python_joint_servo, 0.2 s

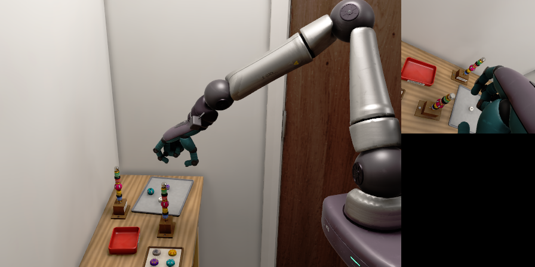R joints 97 39 61 107 116 -25 -146, 424 -365 208, 0 0 -100, 83 -56 0, 28, tips 16 17 107, 16 77 108, 7 44 74, -9 41 66, -21 39 59. Torso joints 769. Base. Camera 654 788 829, -23 -88 -41, -97 26 -2
arm.servo_j([1.685, 0.687, 1.071, 1.865, 2.027, -0.430, -2.540])
arm.gripper.move(0.028)
arm.move_thumb(0.016, 0.017, 0.107)
arm.move_index(0.016, 0.077, 0.108)
arm.move_middle(0.007, 0.044, 0.074)
arm.move_ring(-0.009, 0.041, 0.066)
arm.move_little(-0.021, 0.039, 0.059)
torso.move(0.769)
base.move(0.000, 0.000, 0.000)

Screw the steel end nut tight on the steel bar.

arm.servo_j([1.864, 0.636, 1.213, 1.946, 2.113, -0.452, -2.633])
arm.move_thumb(0.015, 0.017, 0.107)
arm.move_ring(-0.009, 0.041, 0.065)
arm.move_little(-0.021, 0.040, 0.058)
